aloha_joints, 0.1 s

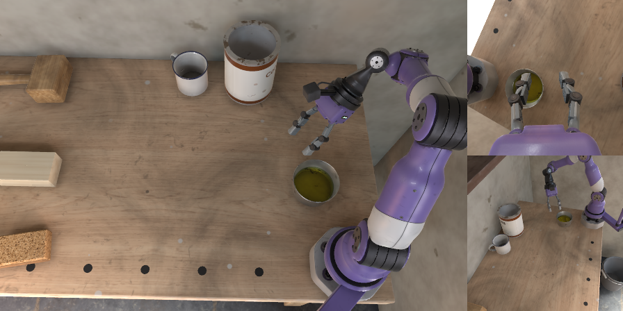R joints 56 23 104 -74 63 119, 232 -90 139, 12 61 -78, 95 -31 -9, 44. Camera 80 266 799, 30 -31 -90, -69 -72 2
[0.976, 0.395, 1.824, -1.293, 1.096, 2.080, 0.54]

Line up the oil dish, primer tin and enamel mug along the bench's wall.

[1.058, 0.425, 1.861, -1.179, 1.138, 1.904, 0.54]
